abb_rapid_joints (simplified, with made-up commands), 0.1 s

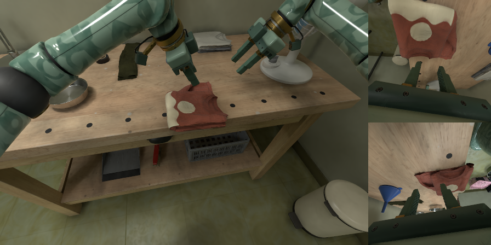R joints 98 30 -70 55 -107 106 74, 656 -174 1004, 3 55 -83, -99 -12 -12, 49. L joints 93 15 -65 83 109 -100 11, 584 -27 1010, 20 -42 -88, 98 13 17, 39. Torso joints 249. Base. Head 0 50. Camera 182 -1 1279, 64 0 -77, 0 -100 0
T_ROB_R: MoveAbsJ [98.0,29.6,-69.5,54.8,-107.5,105.5,73.7], v10, fine, tool0;
T_ROB_R: g_MoveTo 49.1;
T_ROB_L: MoveAbsJ [93.3,14.6,-65.0,83.4,109.2,-100.2,10.8], v10, fine, tool0;
T_ROB_L: g_MoveTo 39.0;
Set_torso [249.0];
Set_base [0.0,0.0,0.0];
Set_head [0.0,50.0];

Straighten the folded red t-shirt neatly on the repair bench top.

T_ROB_R: MoveAbsJ [98.0,29.8,-69.5,55.1,-107.4,105.5,73.8], v150, fine, tool0;
T_ROB_L: MoveAbsJ [93.4,14.6,-65.1,83.5,109.2,-100.2,10.9], v150, fine, tool0;
Set_base [13.5,4.1,1.3];
